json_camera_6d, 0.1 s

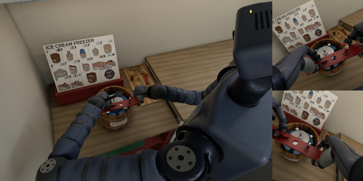R 1 54 995, -28 65 71, -34 -76 56, 26, tips 16 17 124, 15 70 125, 6 45 63, -10 43 56, -22 42 51. L -144 78 944, 21 54 82, 34 74 -58, 5, tips 14 -37 124, 24 -56 126, 6 -56 125, -10 -43 56, -22 -42 51. Base. Camera 1063, 6 -62 -78
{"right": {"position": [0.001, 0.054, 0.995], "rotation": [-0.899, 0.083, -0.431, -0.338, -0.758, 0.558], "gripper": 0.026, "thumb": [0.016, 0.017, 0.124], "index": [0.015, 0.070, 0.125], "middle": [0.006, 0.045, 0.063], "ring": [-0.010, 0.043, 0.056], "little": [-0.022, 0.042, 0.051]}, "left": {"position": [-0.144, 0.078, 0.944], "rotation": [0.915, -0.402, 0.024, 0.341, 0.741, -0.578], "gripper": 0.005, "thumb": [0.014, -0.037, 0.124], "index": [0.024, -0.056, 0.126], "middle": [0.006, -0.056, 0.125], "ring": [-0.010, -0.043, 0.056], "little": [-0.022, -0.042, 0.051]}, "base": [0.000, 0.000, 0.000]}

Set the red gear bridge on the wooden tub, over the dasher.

{"right": {"position": [-0.022, 0.023, 1.014], "rotation": [-0.903, 0.082, -0.423, -0.329, -0.764, 0.555], "gripper": 0.010, "thumb": [0.017, 0.043, 0.118], "index": [0.019, 0.046, 0.117], "middle": [0.007, 0.045, 0.063], "ring": [-0.010, 0.043, 0.055], "little": [-0.021, 0.042, 0.051]}, "left": {"position": [-0.168, 0.048, 0.962], "rotation": [0.918, -0.397, 0.015, 0.333, 0.747, -0.575], "gripper": 0.000, "thumb": [0.018, -0.060, 0.114], "index": [0.022, -0.045, 0.121], "middle": [0.005, -0.047, 0.121], "ring": [-0.011, -0.043, 0.056], "little": [-0.021, -0.041, 0.051]}, "base": [0.000, 0.000, 0.000]}
